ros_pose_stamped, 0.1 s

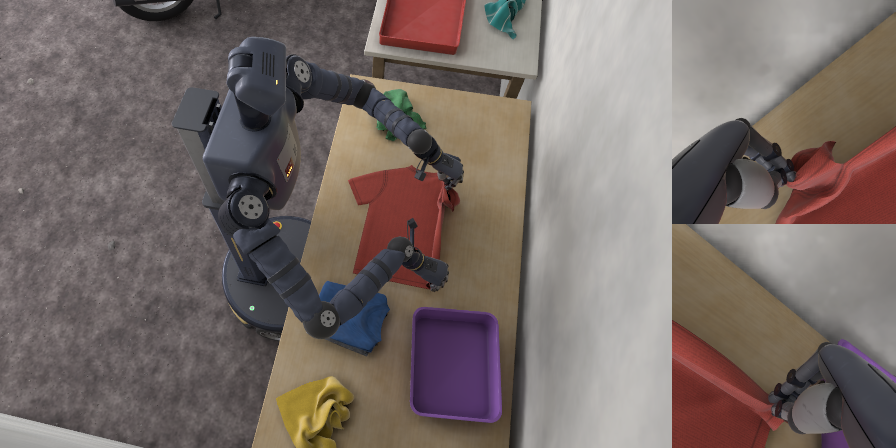R 587 -142 835, 7 -1 -100, 100 -1 7, 0, tips 14 42 125, 23 50 126, 5 52 126, -12 47 122, -28 49 110. L 585 159 892, 6 0 -100, -100 1 -6, 0, tips 14 -58 116, 22 -45 123, 4 -52 124, -12 -47 122, -28 -49 110. Base. Camera 453 -776 2382, -12 44 -89, 98 21 -2
right_pose: {position: {x: 0.5871, y: -0.1415, z: 0.8354}, orientation: {x: 0.710, y: 0.703, z: 0.023, w: 0.027}}
right_gripper: {position: 0.0000}
right_thumb: {thumb_x: 0.0139, thumb_y: 0.0417, thumb_z: 0.1246}
right_index: {index_x: 0.0227, index_y: 0.0505, index_z: 0.1257}
right_middle: {middle_x: 0.0049, middle_y: 0.0520, middle_z: 0.1258}
right_ring: {ring_x: -0.0124, ring_y: 0.0474, ring_z: 0.1220}
right_little: {little_x: -0.0279, little_y: 0.0490, little_z: 0.1096}
left_pose: {position: {x: 0.5850, y: 0.1588, z: 0.8924}, orientation: {x: -0.702, y: 0.711, z: -0.022, w: 0.021}}
left_gripper: {position: 0.0000}
left_thumb: {thumb_x: 0.0138, thumb_y: -0.0578, thumb_z: 0.1165}
left_index: {index_x: 0.0215, index_y: -0.0453, index_z: 0.1230}
left_middle: {middle_x: 0.0035, middle_y: -0.0520, middle_z: 0.1242}
left_ring: {ring_x: -0.0124, ring_y: -0.0467, ring_z: 0.1218}
left_little: {little_x: -0.0277, little_y: -0.0488, little_z: 0.1095}
base: {forward: 0.0000, left: 0.0000, turn_left: 0.000}

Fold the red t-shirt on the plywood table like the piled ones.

right_pose: {position: {x: 0.5779, y: -0.1418, z: 0.8374}, orientation: {x: 0.709, y: 0.701, z: 0.049, w: 0.054}}
right_thumb: {thumb_x: 0.0195, thumb_y: 0.0781, thumb_z: 0.1050}
right_index: {index_x: 0.0182, index_y: 0.0292, index_z: 0.1159}
right_middle: {middle_x: 0.0043, middle_y: 0.0412, middle_z: 0.1195}
right_ring: {ring_x: -0.0124, ring_y: 0.0482, ring_z: 0.1220}
right_little: {little_x: -0.0277, little_y: 0.0494, little_z: 0.1095}
left_pose: {position: {x: 0.5662, y: 0.1632, z: 0.8944}, orientation: {x: -0.701, y: 0.710, z: -0.049, w: 0.050}}
left_thumb: {thumb_x: 0.0183, thumb_y: -0.0704, thumb_z: 0.1087}
left_index: {index_x: 0.0191, index_y: -0.0335, index_z: 0.1169}
left_middle: {middle_x: 0.0043, middle_y: -0.0446, middle_z: 0.1204}
left_ring: {ring_x: -0.0124, ring_y: -0.0466, ring_z: 0.1218}
